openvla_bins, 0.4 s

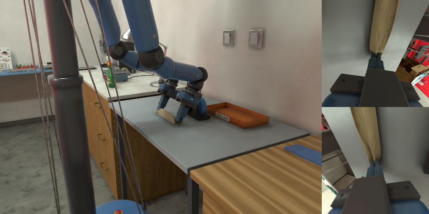R 84 56 1215, -41 91 5, 80 33 49, 4. L -2 7 1390, -41 91 6, -81 -33 -49, 3. Base. Camera 426, -2 -96 -28

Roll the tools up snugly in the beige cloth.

130 130 129 126 127 133 46 130 130 130 124 126 134 47 128 128 128
